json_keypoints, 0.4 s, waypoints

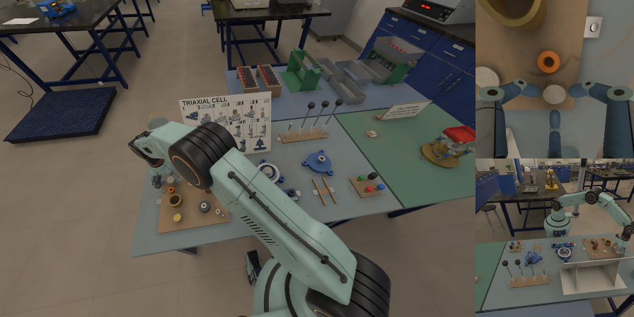R 437 456 12, 0 1 -100, 50 87 1, 47, tips 0 -32 132, 27 16 132, -27 16 132. Base. Camera 44 198 683, 56 -9 -82, -16 -99 0
{"arm": {"points": [437.0, 455.7, 132.0, 420.4, 427.4, 11.8, 453.6, 485.5, 12.1], "thumb": [0.0, -31.8, 132.3], "index": [27.1, 15.7, 132.3], "middle": [-27.0, 15.8, 132.4]}, "base": [0.0, 0.0, 0.000]}

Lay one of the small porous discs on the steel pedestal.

{"arm": {"points": [437.1, 455.7, 115.1, 420.5, 427.5, -5.1, 453.7, 485.5, -4.8], "thumb": [0.0, -31.9, 132.3], "index": [27.3, 15.9, 132.5], "middle": [-27.2, 16.1, 132.5]}}
